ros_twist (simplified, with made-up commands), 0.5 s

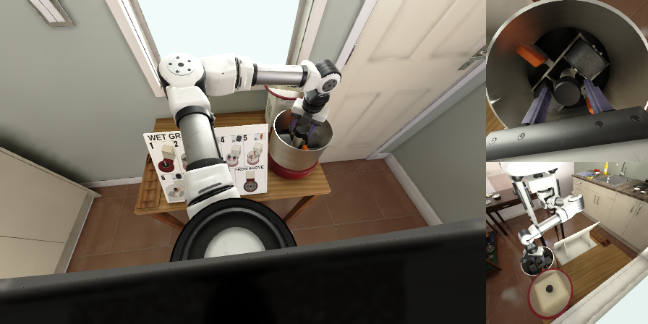R 649 -283 956, 6 -4 -100, -57 -82 0, 58. Base. Head -6 58. Camera 238 -8 1431, 52 -6 -85, -11 -99 0

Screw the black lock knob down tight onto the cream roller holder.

twist: {linear: {x: 0.000, y: 0.001, z: 0.000}, angular: {x: 0.06, y: 0.09, z: 0.00}}
gripper: {position: 0.058}
cmd_vel: {linear: {x: 0.000, y: 0.000}, angular: {z: 0.000}}
head: {pan: 0.00, tilt: 0.00}
